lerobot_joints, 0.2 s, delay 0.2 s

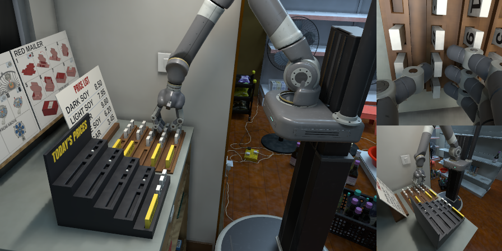R joints 20 32 9 120 -18 22 0, 557 -104 917, 17 -2 -99, 98 -13 17, 16, tips 0 -21 176, 30 19 178, 0 18 178, -30 19 178. Torso joints 823. Base. Camera 478 1088 1541, -1 -89 -46, -100 -1 4
{"j1.pos": 20.3, "j2.pos": 32.2, "j3.pos": 9.1, "j4.pos": 119.5, "j5.pos": -17.5, "j6.pos": 22.2, "j7.pos": 0.1, "grip.pos": 10, "thumb_x.pos": 0.0, "thumb_y.pos": -20.9, "thumb_z.pos": 176.1, "index_x.pos": 30.3, "index_y.pos": 18.6, "index_z.pos": 178.3, "middle_x.pos": 0.0, "middle_y.pos": 18.3, "middle_z.pos": 178.1, "ring_x.pos": -30.3, "ring_y.pos": 18.7, "ring_z.pos": 177.8, "t1.pos": 822.6, "forward.pos": 0.0, "left.pos": 0.0, "turn_left.pos": 0.0}

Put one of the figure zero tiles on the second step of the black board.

{"j1.pos": 19.6, "j2.pos": 33.7, "j3.pos": 8.4, "j4.pos": 119.5, "j5.pos": -17.4, "j6.pos": 20.3, "j7.pos": 1.0, "grip.pos": 11, "thumb_x.pos": 0.0, "thumb_y.pos": -20.8, "thumb_z.pos": 176.0, "index_x.pos": 30.3, "index_y.pos": 18.8, "index_z.pos": 178.2, "middle_x.pos": 0.0, "middle_y.pos": 17.8, "middle_z.pos": 178.0, "ring_x.pos": -30.3, "ring_y.pos": 18.2, "ring_z.pos": 177.7, "t1.pos": 822.7, "forward.pos": -0.1, "left.pos": 0.0, "turn_left.pos": 0.0}
